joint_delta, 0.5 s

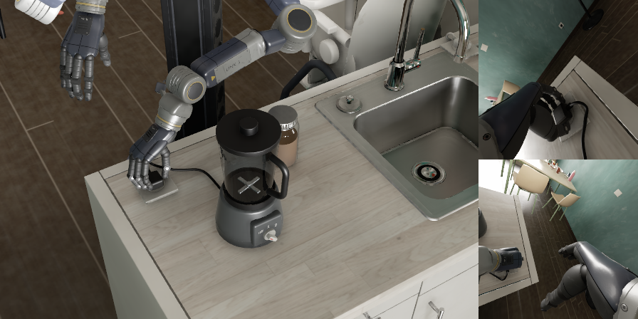R joints -4 71 -44 77 21 -103 47, 578 28 273, 0 0 -100, 100 0 0, 96, tips 15 -12 123, 21 106 124, 4 106 125, -13 107 122, -28 104 102. L joints 39 58 -86 73 53 -45 -15, 609 140 29, 18 16 -97, -68 73 0, 38, tips 18 -18 124, 30 -71 126, 5 -71 125, -12 -65 121, -28 -68 109. Torso joints 622. Camera 1639 636 1196, -68 -19 -70, -26 97 -1

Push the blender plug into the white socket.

R500498499501499501501500 L565567530637537392537516t498506500i492490499m499490500r500484500l500485500 T501
